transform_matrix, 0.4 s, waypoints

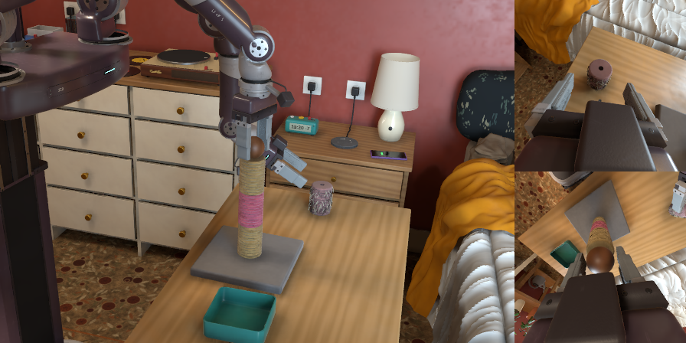R 514 61 282, 1 0 -100, 24 97 0, 58. L 534 351 110, 78 26 -57, 32 -95 0, 94. Base. Camera 963 -1058 776, -33 85 -41, 92 38 4
right matrix: -0.971 0.239 0.005 0.514 0.239 0.971 0.003 0.061 -0.005 0.004 -1.000 0.282; gripper: 0.058
left matrix: 0.538 0.321 0.779 0.534 0.182 -0.947 0.265 0.351 0.823 0.000 -0.568 0.110; gripper: 0.094
base: 0.000 0.000 0.000

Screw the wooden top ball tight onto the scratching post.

right matrix: -0.962 -0.274 0.006 0.515 -0.274 0.962 0.007 0.061 -0.008 0.005 -1.000 0.283
left matrix: 0.538 0.321 0.780 0.534 0.182 -0.947 0.265 0.351 0.823 0.000 -0.568 0.110
